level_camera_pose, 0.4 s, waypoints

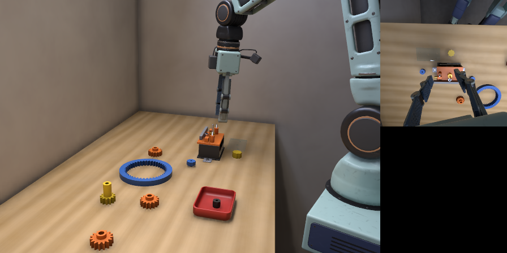R 103 271 987, -4 100 0, 5 0 -100, 65. Base. Camera 397, 1 31 95, 100 -3 0
R526568497496600500505500400065 B500500500

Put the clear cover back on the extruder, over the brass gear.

R541576509500600499575500434070 B500501499
